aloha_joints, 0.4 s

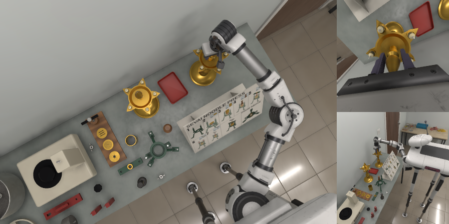R joints 59 100 -81 74 -83 101 -151, 799 -221 1067, 0 -1 -100, 22 97 -1, 41. Torso joints 667. Base. Camera 590 113 2056, 9 -5 -99, -50 -87 0
[1.032, 1.747, -1.413, 1.291, -1.450, 1.769, -2.631, 0.37, 0.667, 0.000, 0.000, 0.000]

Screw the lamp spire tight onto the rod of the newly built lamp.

[1.032, 1.747, -1.412, 1.290, -1.449, 1.769, -2.632, 0.23, 0.667, 0.000, 0.000, 0.000]
